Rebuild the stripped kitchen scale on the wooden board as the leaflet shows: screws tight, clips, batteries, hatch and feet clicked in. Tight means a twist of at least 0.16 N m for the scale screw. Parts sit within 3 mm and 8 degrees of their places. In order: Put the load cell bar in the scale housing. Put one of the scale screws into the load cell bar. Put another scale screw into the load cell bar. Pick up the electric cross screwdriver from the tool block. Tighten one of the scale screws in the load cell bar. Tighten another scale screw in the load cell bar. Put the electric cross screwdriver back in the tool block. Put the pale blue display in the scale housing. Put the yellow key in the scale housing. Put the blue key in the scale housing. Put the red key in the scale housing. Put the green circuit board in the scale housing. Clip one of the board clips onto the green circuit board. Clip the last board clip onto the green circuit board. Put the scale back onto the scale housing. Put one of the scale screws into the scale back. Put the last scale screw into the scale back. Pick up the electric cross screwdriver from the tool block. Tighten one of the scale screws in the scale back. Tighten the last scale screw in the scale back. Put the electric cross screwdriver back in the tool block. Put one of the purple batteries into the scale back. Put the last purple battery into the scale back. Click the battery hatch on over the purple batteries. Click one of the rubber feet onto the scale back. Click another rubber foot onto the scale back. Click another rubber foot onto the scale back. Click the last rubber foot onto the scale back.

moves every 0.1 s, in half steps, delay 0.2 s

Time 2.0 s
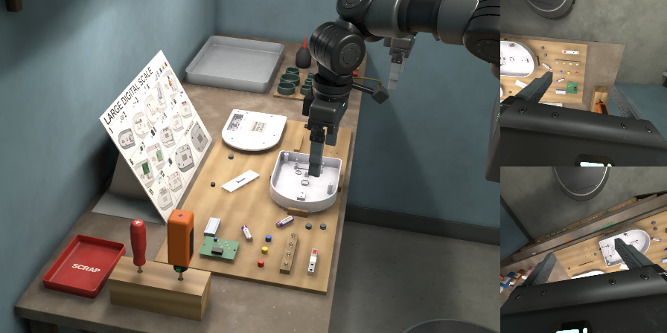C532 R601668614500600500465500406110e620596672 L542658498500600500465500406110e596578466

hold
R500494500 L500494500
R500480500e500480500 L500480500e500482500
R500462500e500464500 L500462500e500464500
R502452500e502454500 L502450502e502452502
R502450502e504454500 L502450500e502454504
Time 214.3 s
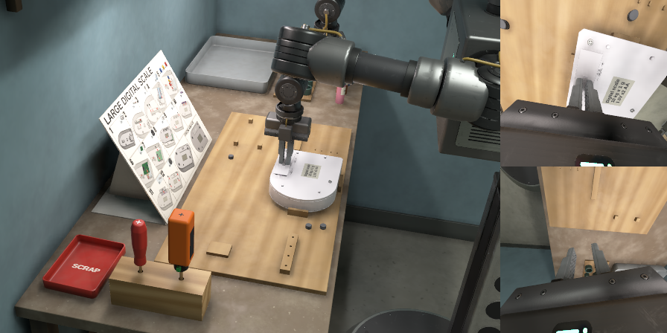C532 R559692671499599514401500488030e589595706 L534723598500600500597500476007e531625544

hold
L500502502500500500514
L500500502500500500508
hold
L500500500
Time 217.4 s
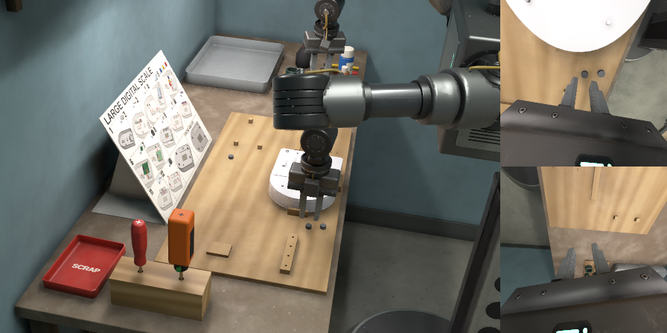C532 R559692671499599514401500488030e589595707 L546728545500600500597500476023e529628495

hold
hold
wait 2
L502512504
L501524508
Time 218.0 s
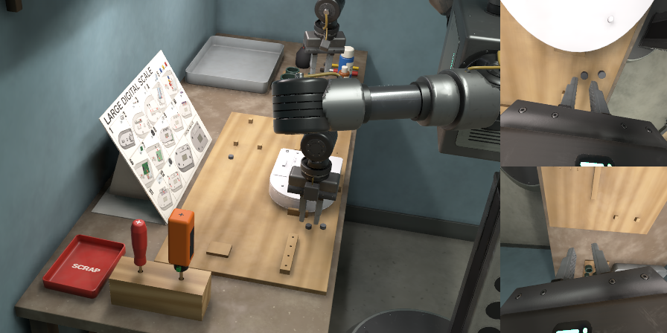C532 R559692671499599514401500488030e589595706 L546730545500600500597500476023e529630495

L501526506
L500522502500498500500
L500512500
L500504500
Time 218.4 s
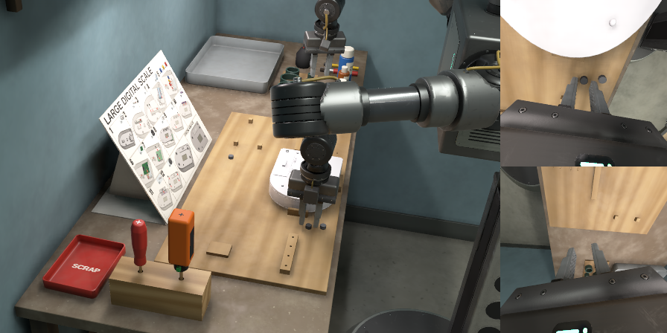C532 R560692671499599514401500488030e589594707 L546733546500600500597500476023e529633497

hold
L502500500500500500477
hold
hold
hold
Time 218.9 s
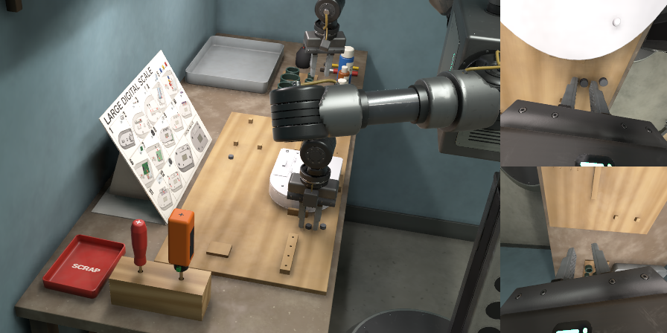C532 R560692671499599514401500488030e589595707 L546735546500600500597500477023e529635497

hold
hold
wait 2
L500474500
L500446502
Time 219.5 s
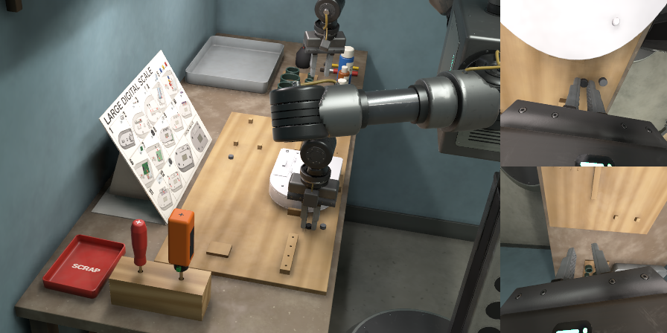C532 R559692671499599514401500488030e589595707 L546735546500600500597500477014e529635497

L507422521
L515416542e496426547
L522438564
L525470575
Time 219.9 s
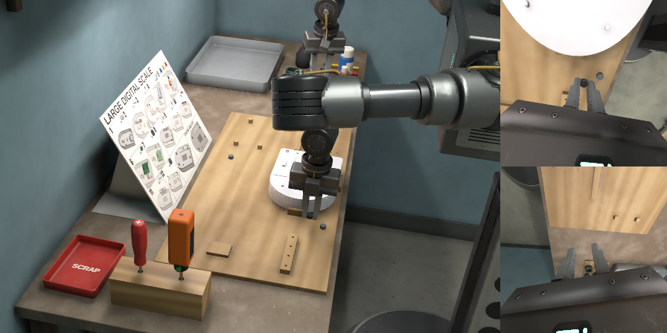C532 R559692671499599514401500488030e589595707 L547725547500600501597500477014e528627497

L523498570
L517510556
L513512537
L509510521
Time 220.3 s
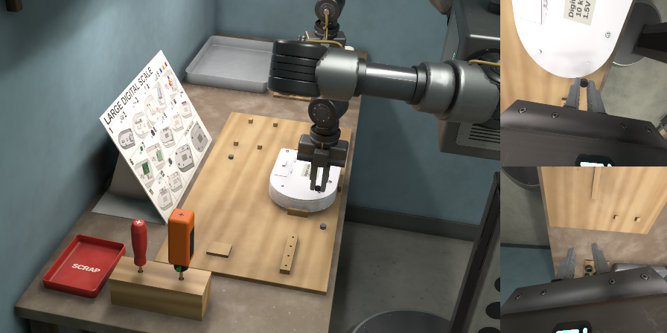C532 R560692671499599514401500488030e589594706 L552717562500600500597500477014e527620514

L505512509
L502512504
hold
L498502498
